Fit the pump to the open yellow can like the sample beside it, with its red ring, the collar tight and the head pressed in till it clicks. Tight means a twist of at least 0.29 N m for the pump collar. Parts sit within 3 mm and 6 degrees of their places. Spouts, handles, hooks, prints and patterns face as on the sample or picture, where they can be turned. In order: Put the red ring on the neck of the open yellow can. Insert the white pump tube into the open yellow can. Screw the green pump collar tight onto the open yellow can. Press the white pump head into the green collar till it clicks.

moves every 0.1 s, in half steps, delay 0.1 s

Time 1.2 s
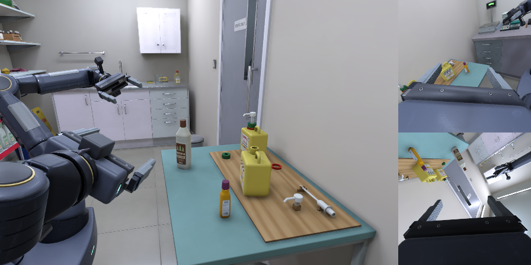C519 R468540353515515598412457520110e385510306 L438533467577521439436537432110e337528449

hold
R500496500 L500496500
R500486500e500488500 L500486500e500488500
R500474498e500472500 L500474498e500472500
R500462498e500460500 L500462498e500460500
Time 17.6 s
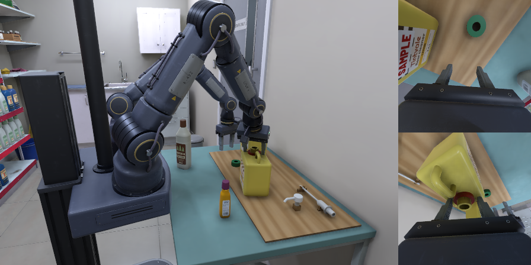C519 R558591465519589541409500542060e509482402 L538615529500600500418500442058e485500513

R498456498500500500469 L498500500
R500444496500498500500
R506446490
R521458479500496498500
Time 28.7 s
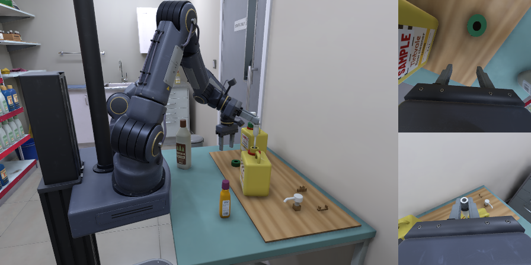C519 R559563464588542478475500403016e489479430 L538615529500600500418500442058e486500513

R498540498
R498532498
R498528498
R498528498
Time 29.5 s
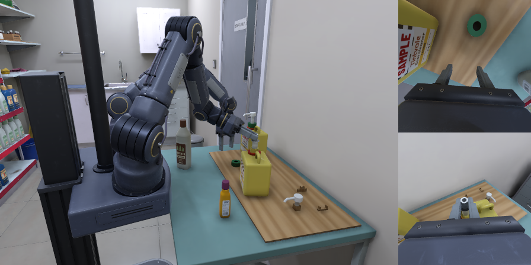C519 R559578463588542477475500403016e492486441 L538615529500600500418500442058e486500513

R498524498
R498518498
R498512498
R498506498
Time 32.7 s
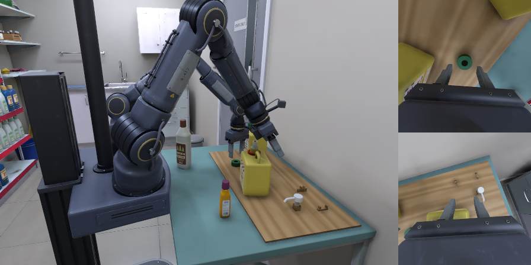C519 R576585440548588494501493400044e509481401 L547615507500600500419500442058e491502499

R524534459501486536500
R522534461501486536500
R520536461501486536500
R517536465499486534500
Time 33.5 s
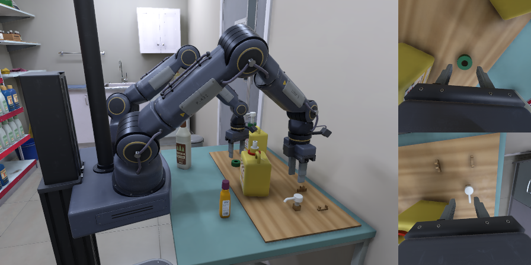C519 R586601424502600500520500402044e529501389 L547615507500600500419500442058e491502499

R506538488
R500522494
hold
hold
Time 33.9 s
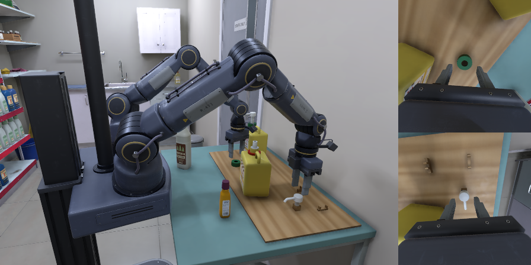C519 R588608422500600500521500402044e532505389 L547615507500600500419500442058e491502499

hold
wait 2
R498496502
R498496504
hold
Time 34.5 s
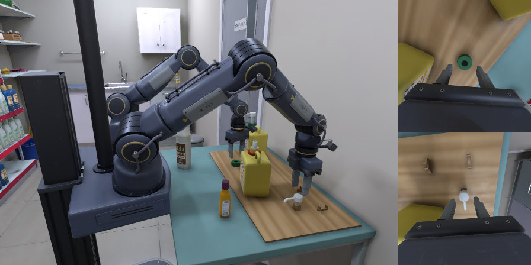C519 R588608422500600500521500402044e532504389 L547615507500600500419500442058e491502499

hold
hold
L498516500
L498534500
L498542500
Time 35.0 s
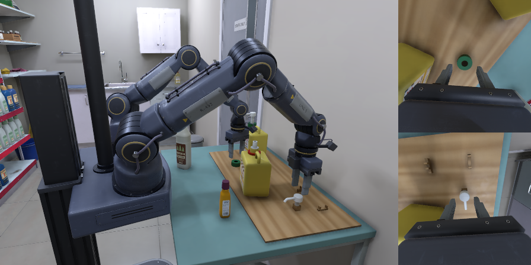C519 R588608422500600500521500402044e532504389 L547617507500600500419500442058e492504499

L498538500
L498530500
L498522502
hold
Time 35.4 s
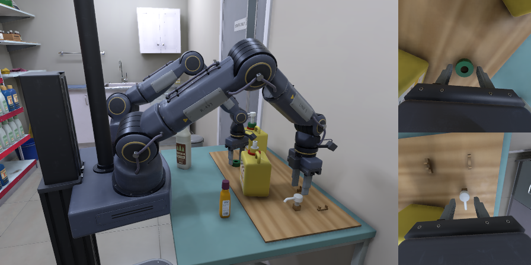C519 R588608422500600500521500402044e532504389 L547626507500600500419500442058e495509499

L498502500
hold
L498498500500500500478
hold
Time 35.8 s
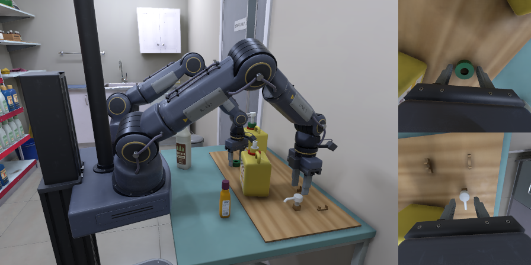C519 R588608422500600500521500402044e532504389 L547626507500600500419500442058e495509499

hold
hold
hold
hold
hold
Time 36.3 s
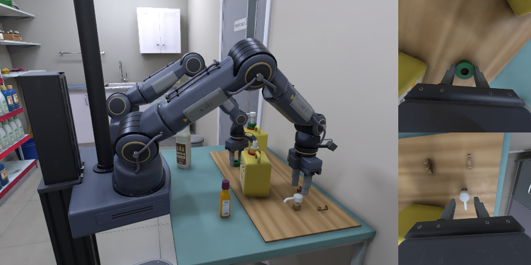C519 R588608422500600500521500402044e532504389 L547626507500600500419500442042e495509499

L498498500500502498493
L498498500500502498504
L498500502500500500500
hold
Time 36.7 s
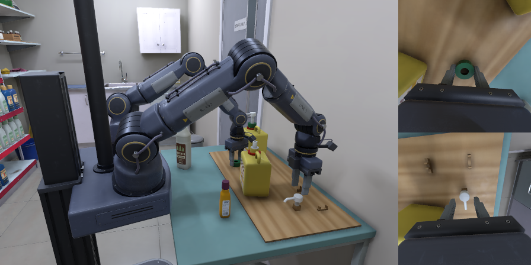C519 R588608422500600500521500402044e532504389 L547626507500600500418500442042e495509500

hold
hold
hold
L498484500e494492508
L498466500
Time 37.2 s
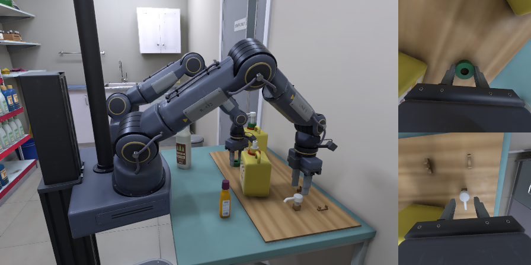C519 R588608422500600500521500402044e532504389 L547625507500600500419500442042e495508500

L498448498
L498438494500496500500
L501426484500492500500
L503418472500486500500
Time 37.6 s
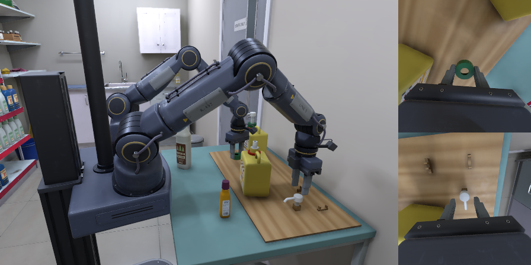C519 R588608423500600500521500402044e532504389 L548612506500600500420500440042e490500499

L505412464500482500500
L510404458500482500500
L510404456500482500500
L508406454500480500500
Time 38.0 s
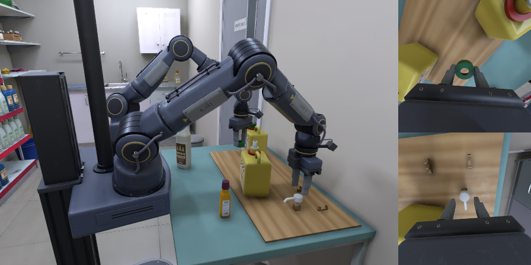C519 R588608422500600500521500402044e532504389 L550590496500600500431501428042e483492492

L510410446500480500500
L512418440500480500500
L515432429500480500500
L515450425500482500500
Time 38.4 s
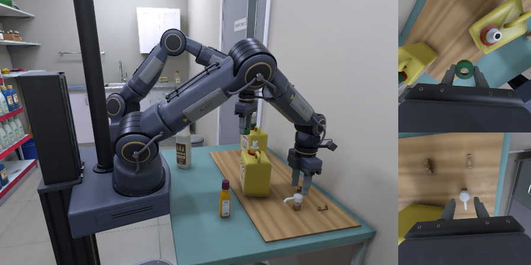C519 R588608422500600500521500402044e532504389 L553575484501600500441501420042e479488484

L515474425500484500500
L517492427498486500500
L512508438
L510518452500496500500
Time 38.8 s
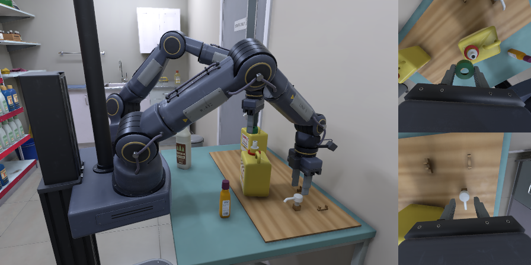C519 R588608422500600500521500402044e532504389 L556573468500600500449500414042e481492476

L503524470
L500524488
L498516498
hold
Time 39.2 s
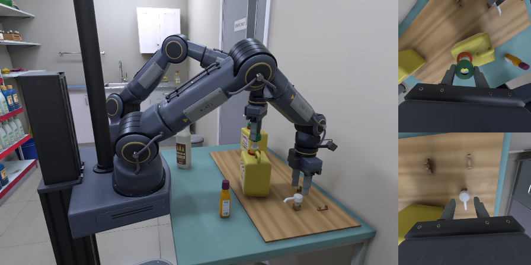C519 R588608422500600500521500402044e532504389 L557577464500600501449500414042e483494473

hold
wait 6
L498500502
L498504502
L498508500
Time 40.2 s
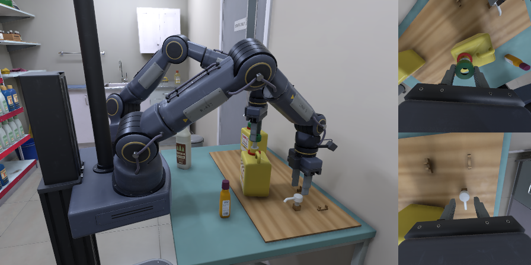C519 R588608422500600500521500402044e532504389 L558578464500600500449500414042e483495473

L496510500
L496508502
L496508502
L498510500
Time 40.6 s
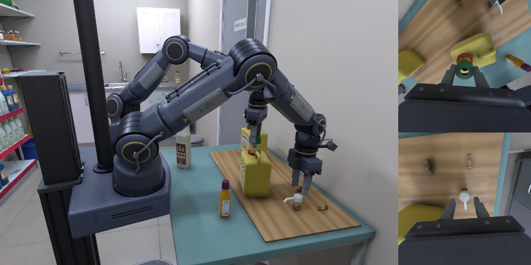C519 R588608422500600500521500402044e532504389 L557580464500600500449500414042e484495473

L498510500
L496508502
L496508502
L496508502
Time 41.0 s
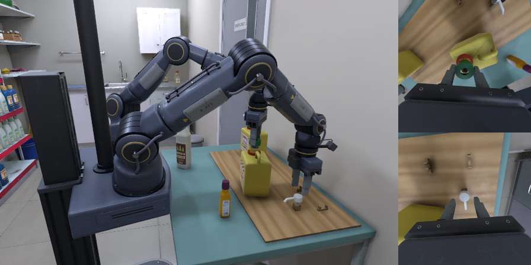C519 R588608422500600500521500402044e532504389 L557583464500600500449500414042e484496473

L498508500
L498510502
L498498502
hold
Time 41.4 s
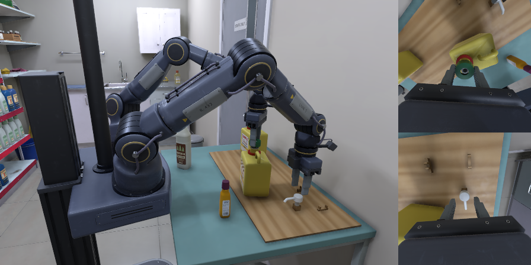C519 R588608422500600500521500402044e532505389 L557583464500600500449500414042e484496473

hold
L496498500
hold
hold
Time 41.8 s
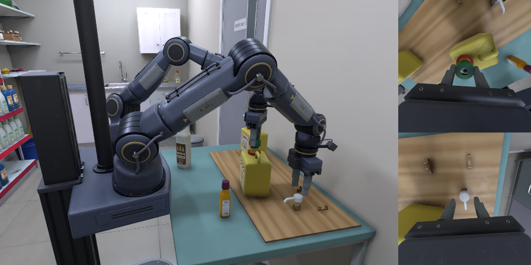C519 R588608422500600500521500402044e532504389 L557583464500600500449500414042e484496473

L496498500
L496498498
hold
L498498500
hold
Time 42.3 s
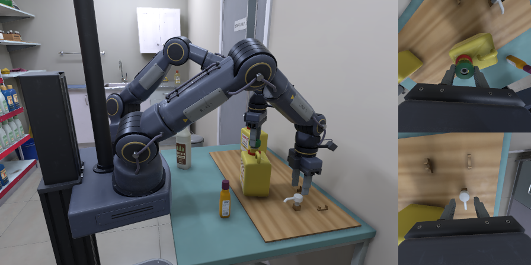C519 R588608422500600500521500402044e532504389 L557583464500600500449500414042e484496473

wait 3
L498500500
L498502500
L498504502
L498506502
L496506502
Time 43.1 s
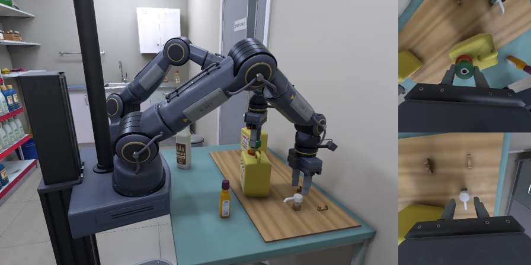C519 R588608422500600500521500402044e532504389 L558584464500600500449500414042e485496473

L496508502
L496508502
L498510502
L498510502
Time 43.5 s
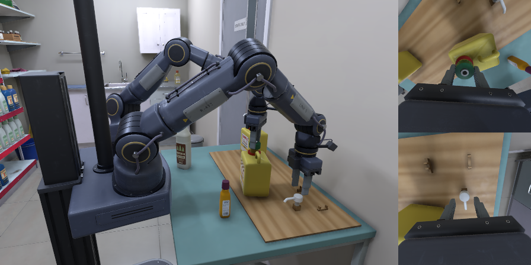C519 R588608422500600500521500402044e532504389 L558586464500600500449500414042e485497472

L498508500
L496508500
hold
hold
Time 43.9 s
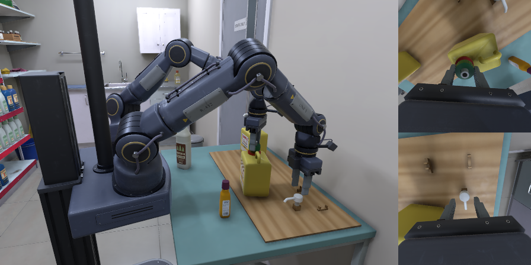C519 R588608422500600500521500402044e532504389 L557587464500600500449500414042e486498472

L498506500500528500490
L498506500500558500500
L498508502500586500500
L498508502500602500500
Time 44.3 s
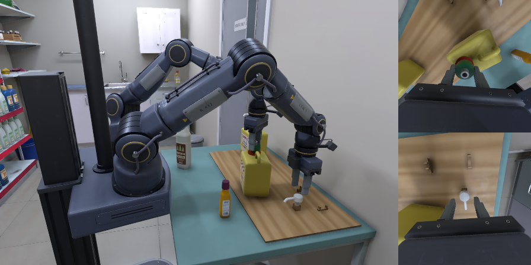C519 R588608422500600500521500402044e532505389 L557587464500600500427500431042e486497475

L498508502500610500500
L498508500500612500500
L498508500500610500500
L498508500500612500500
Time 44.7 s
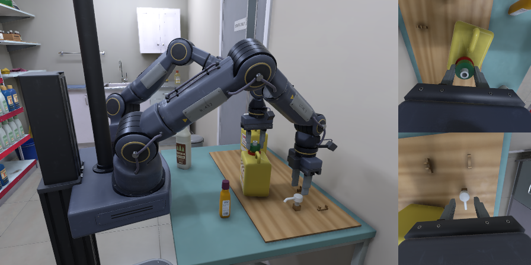C519 R588608422500600500521500402044e532505389 L558587464500600500400500504042e487498482

L498508500500612500500
L498508500500612500500
L498508500500614500500
L498508500500612500500
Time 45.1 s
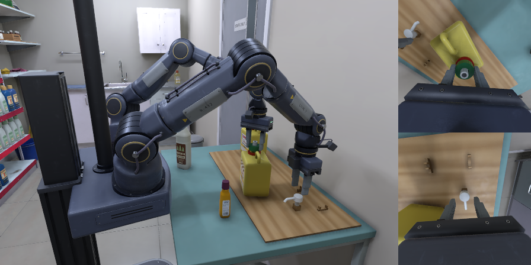C519 R588608423500600500521500402044e532505389 L558587464500600500435500576042e489499488

L498508500500612500500
L498508500500610500500
L498508500500614500500
L498508500500612500500
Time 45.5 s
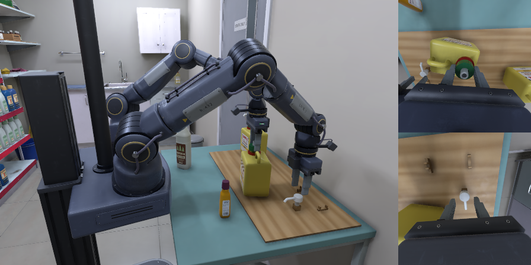C519 R588608422500600500521500402044e532505389 L558587464500600500511500599042e490501494

L498508500500612500500
L498508500500614500500
L498508500500614500500
L498508500502614500500e513524529
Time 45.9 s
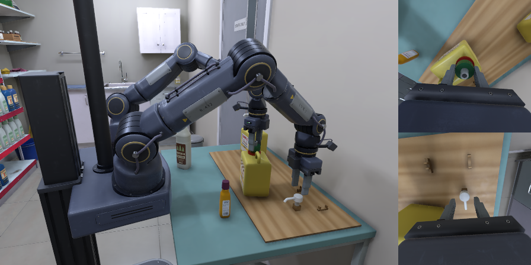C519 R588608422500600500521500402044e532505389 L558588464500600500580500560042e492503499

L498508500500612500500e513524527
L498508500500612500500e509522522
L498508500500614500500
L498508500500612500500
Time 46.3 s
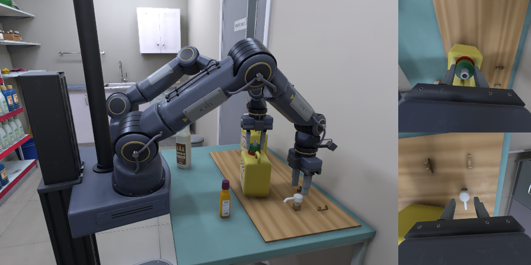C519 R588608422500600500521500402044e532505389 L558588464500600500598500482042e493507504

L498508500500614498500
L498508502500614500500
L498508502500612500500
L498508502500612498500
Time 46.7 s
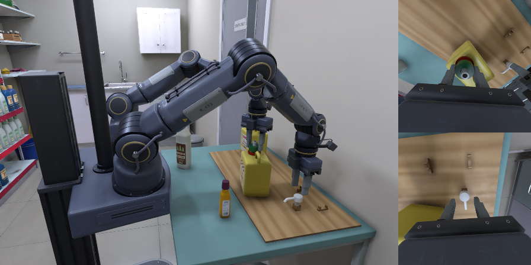C519 R588608422500600500521500402044e532505389 L557588464500600500553500415042e495510507

L498508500500612500500
L498508500500608500512
L498508500500594500500
L498508502500572500500e507522514
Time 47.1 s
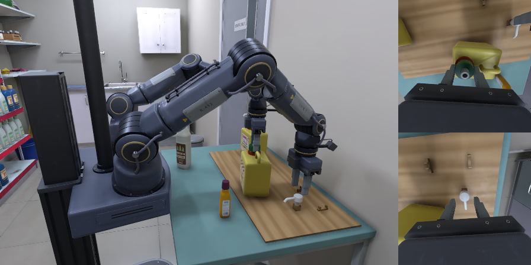C519 R588608423500600500521500402044e532505389 L557588464500600500476500403042e496514510

L498508502500542500500
hold
hold
hold
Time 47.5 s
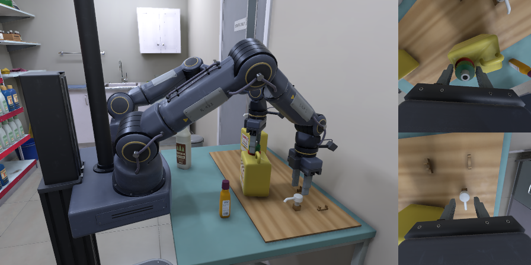C519 R588608422500600500521500402044e532504389 L558589464500600500452500412054e496516511

hold
hold
L496494500500486498500
L496490500500472498500
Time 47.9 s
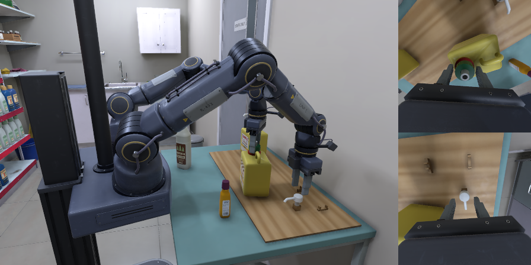C519 R588608422500600500521500402044e532504389 L558589464500600500456500410054e496515511

L496492500500468500500
L498496500500464500500
L498498500500438500500
L496498502500410500500
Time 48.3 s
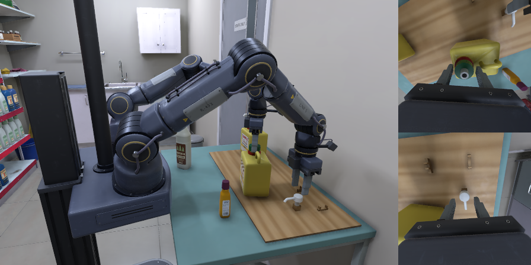C519 R588608422500600500521500402044e532504389 L557588464500600501497501400054e496513509

L496498502498396500500
L498498500498392498500
L498500502500392500500
L496500500500394500500
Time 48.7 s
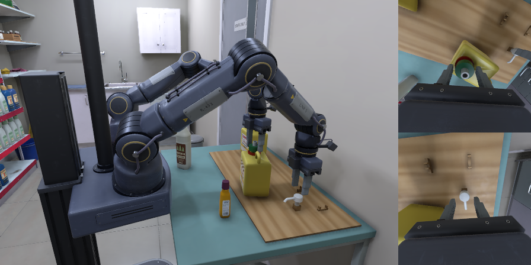C519 R588608422500600500521500402044e532504389 L557588464500600500561500421054e494509506

L498498502500390500500e497490486
L498498502500392500500
L498498502500390500500
L496498500500392500500
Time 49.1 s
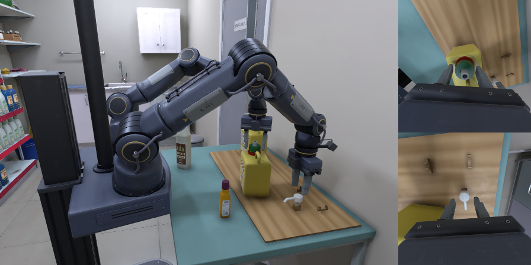C519 R588608422500600500521500402044e532504389 L557588464500600500600500500054e493506503

L496498500500392500500
L496498502500390500500
L498498502500392500500
L498498500500394500500
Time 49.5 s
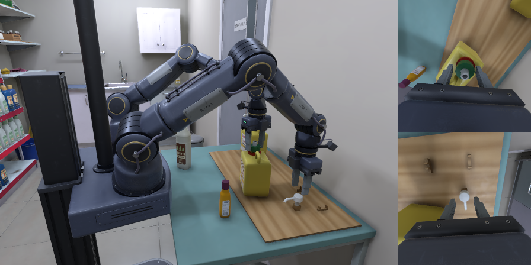C519 R588608422500600500521500402044e532504389 L557588464500600500569500572054e491503498

L498498500500392500500
L496498500500392500500
L496500502500392500500e497494482
L498500502500392500500
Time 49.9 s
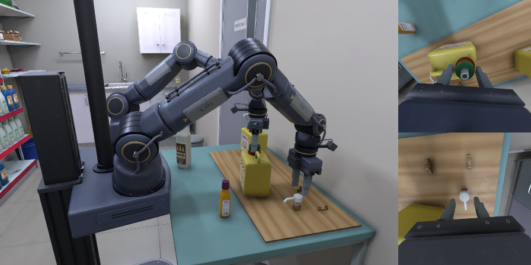C519 R588608422500600500521500402044e532504389 L557588464500600500506500600054e490500493

L498498502500394500500
L496498500500390498500
L496498500500390498500
L498498502500392500500
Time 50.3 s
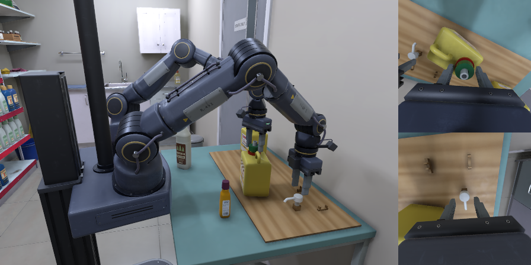C519 R588608422500600500521500402044e532504389 L557588464500600500433500574054e488498487

L498498502500392500500
L496498500500394500500
L496498500500392500500
L498500502500392500500
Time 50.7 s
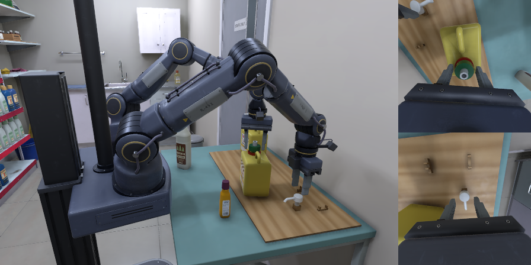C519 R588608422500600500521500402044e532504389 L557588464500600500400500493054e487497481

L498500502500390498500
L498498500500392498500
L496498502500392500500
L496498502500396500478
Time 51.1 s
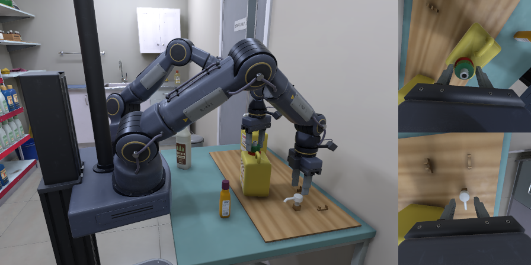C519 R588608422500600500521500402044e532504389 L557588464500600500429500430054e486497474

L498498502500412500500
L498500500500430500500
L498498500500462500500
L496498502e499504486
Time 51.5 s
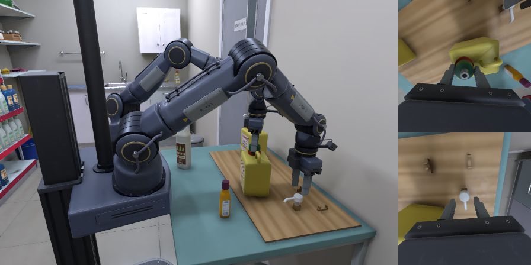C519 R588608422500600500521500402044e532504389 L558588464500600500472500404042e485498470

L496498500500504498500
L496498500500514500500
L496498500500534500500
L496498500500556498500
